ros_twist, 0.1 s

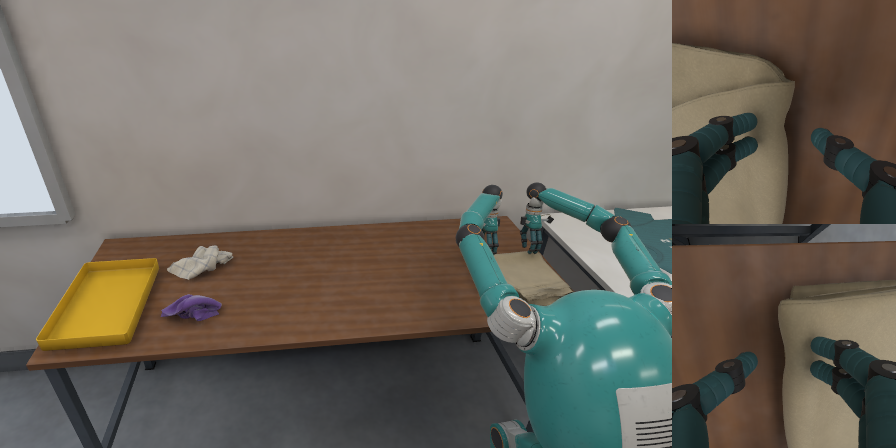R 607 -124 878, -20 1 -98, -98 4 20, 45, tips 0 -32 145, 12 31 147, -12 31 147. L 610 57 879, -19 1 -98, 98 -3 -19, 46, tips 0 32 145, 12 -31 146, -12 -31 146. Base. Camera -737 849 1877, 85 -11 -52, -13 -99 0

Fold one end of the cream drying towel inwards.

right_twist: {linear: {x: -0.015, y: -0.020, z: 0.149}, angular: {x: -0.04, y: -0.42, z: 0.00}}
right_gripper: {position: 0.050}
right_thumb: {thumb_x: 0.000, thumb_y: 0.000, thumb_z: 0.000}
right_index: {index_x: 0.000, index_y: 0.000, index_z: 0.000}
right_middle: {middle_x: 0.000, middle_y: 0.000, middle_z: 0.000}
left_twist: {linear: {x: -0.012, y: 0.030, z: 0.149}, angular: {x: -0.02, y: -0.42, z: 0.00}}
left_gripper: {position: 0.049}
left_thumb: {thumb_x: 0.000, thumb_y: 0.000, thumb_z: 0.000}
left_index: {index_x: 0.000, index_y: 0.000, index_z: 0.000}
left_middle: {middle_x: 0.000, middle_y: 0.000, middle_z: 0.000}
cmd_vel: {linear: {x: 0.000, y: 0.000}, angular: {z: 0.00}}
